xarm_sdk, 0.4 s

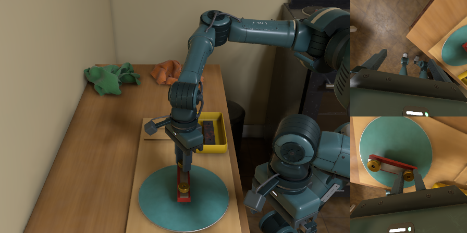R 527 -167 89, 1 0 -100, 7 -100 0, 26. L 514 174 193, 0 0 -100, 0 -100 0, 110. Base. Camera 874 495 752, -36 -74 -57, -90 44 -1
right.set_servo_cartesian([527.5, -167.4, 89.1, 179.9, -0.4, 3.8])
right.set_gripper_position(199)
left.set_servo_cartesian([513.6, 174.2, 192.9, 180.0, 0.0, 0.0])
left.set_gripper_position(850)
base.move(0.0, 0.0, 0.0)

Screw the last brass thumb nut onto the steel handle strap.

right.set_servo_cartesian([526.5, -168.1, 88.0, 179.9, -0.3, -52.7])
right.set_gripper_position(153)
left.set_servo_cartesian([513.7, 174.3, 192.8, 180.0, 0.0, 0.0])
base.move(-0.2, -0.2, 0.0)
